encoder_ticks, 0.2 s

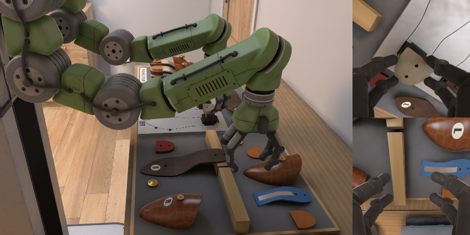R joints 8 -4 62 60 105 165 95, 513 -260 127, 0 0 -100, 100 3 0, 59, tips 19 -38 147, 18 37 147, -18 37 146, -18 -37 147. L joints -13 -16 72 53 52 -140 14, 489 110 82, 1 2 -100, -61 79 1, 40, tips 18 29 146, 18 -27 146, -18 -28 146, -18 29 146. Torso joints 707. Base. Camera 300 -845 565, 7 87 -48, 100 -7 1
2141,2001,2753,2736,3240,3927,3127,59,19,-38,147,18,37,147,-18,37,146,-18,-37,147,1901,1870,2866,2651,2645,458,2206,40,18,29,146,18,-27,146,-18,-28,146,-18,29,146,707,0,0,2048

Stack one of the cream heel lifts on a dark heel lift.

2141,2002,2752,2735,3240,3926,3127,59,19,-38,147,18,37,147,-18,37,146,-18,-38,147,1901,1876,2831,2661,2621,492,2183,24,19,26,145,18,-24,145,-18,-23,145,-18,23,145,707,0,0,2048
